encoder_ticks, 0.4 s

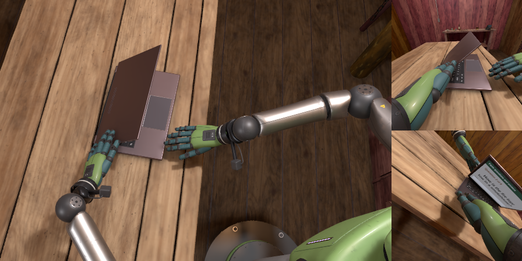R joints 64 14 -93 90 47 -41 27, 494 136 847, 5 9 -99, 49 87 11, 30, tips 56 104 74, 27 144 97, 5 153 103, -18 145 97, -40 123 85. L joints 13 45 0 80 94 -63 -21, 545 376 890, 0 -60 -80, -96 22 -17, 30, tips 56 -104 74, 27 -145 95, 5 -153 101, -17 -143 100, -40 -123 85. Camera 197 355 1917, 32 -21 -92, -44 -89 5
2781,2212,989,3068,2579,1586,2355,30,56,104,74,27,144,97,5,153,103,-18,145,97,-40,123,85,2192,2565,2043,2955,3120,1326,1809,30,56,-104,74,27,-145,95,5,-153,101,-17,-143,100,-40,-123,85

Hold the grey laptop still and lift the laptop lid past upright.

2781,2212,989,3067,2578,1586,2356,30,56,103,75,27,144,97,5,153,102,-18,145,97,-40,122,85,2068,2575,2081,3107,3080,1399,1900,30,55,-104,75,27,-145,97,5,-153,102,-17,-145,97,-40,-124,84
